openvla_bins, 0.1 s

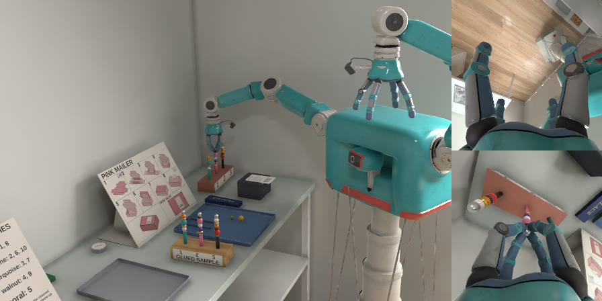R -50 -8 2351, 5 95 32, -63 27 -72, 8, tips 0 -12 123, 11 0 123, 0 9 122, -9 0 123. L 390 -101 1263, 3 95 31, -75 -18 64, 126, tips 0 73 123, 73 0 123, 0 -73 123, -73 0 123. Base. Camera 1713, -4 -95 -31

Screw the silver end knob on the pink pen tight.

128 128 128 130 171 142 0 128 128 128 128 128 128 128 128 128 128 128 128 128 128 128 128 128 128 255 128 128 128 128 128 128 128 128 128 128 128 128 128 128 128
